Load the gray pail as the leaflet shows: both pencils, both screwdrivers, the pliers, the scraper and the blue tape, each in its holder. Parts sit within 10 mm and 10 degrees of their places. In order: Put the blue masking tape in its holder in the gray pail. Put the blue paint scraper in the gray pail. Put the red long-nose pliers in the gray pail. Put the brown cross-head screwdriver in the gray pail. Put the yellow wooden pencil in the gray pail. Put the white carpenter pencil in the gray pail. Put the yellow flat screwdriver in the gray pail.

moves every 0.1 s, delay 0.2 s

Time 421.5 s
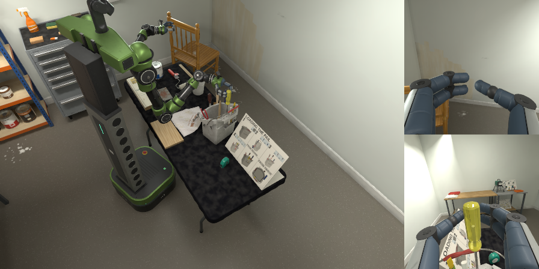C550 R539774560550501414414499450024t500480645i512521646m488521646e434818559 L441784784581496559559502419009t500514629i512488630m488488631e357794684

R500502499
R500505498
R500507498
R500507498
R500507499
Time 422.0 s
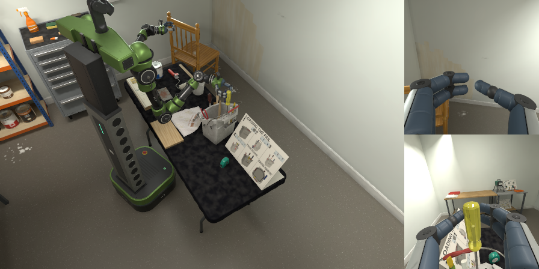C550 R539775560550501414414499450024t500480645i512521646m488521646e433819559 L441784784581497559559502419009t500514629i512488630m488488631e357794684

R500507499
R499507499
R499507499
hold
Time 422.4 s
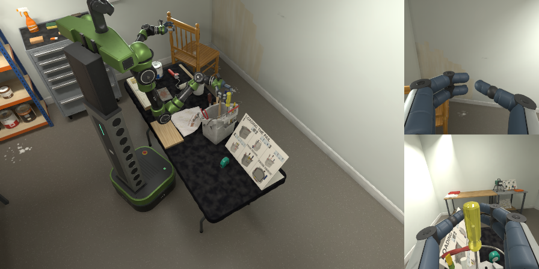C550 R539778560550501414414499450024t500480645i512521646m488521646e432819558 L441784784581497559559502419009t500514629i512488630m488488631e357794684

hold
hold
hold
R499508499
R499517498
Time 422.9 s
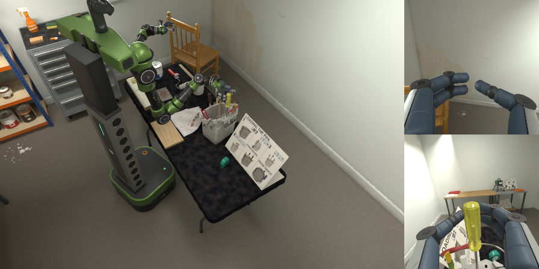C550 R539779560550501414414499450024t500480645i512521646m488521646e431819558 L441784784581496559559502419009t500514629i512488630m488488631e357794684

R499525498
R500526498500501499500
R500527499
R500527499
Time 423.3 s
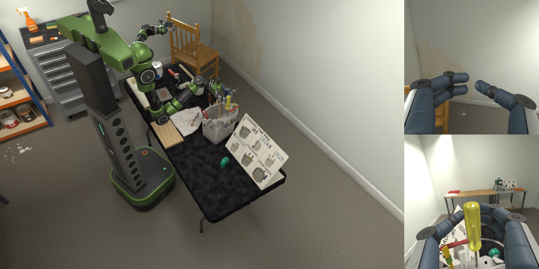C550 R539786559550501413413499450024t500480645i512521646m488521646e429819556 L441784784581496559559502419009t500514629i512488630m488487631e357794684

R499527499
R499526499
R499522499
R499518499
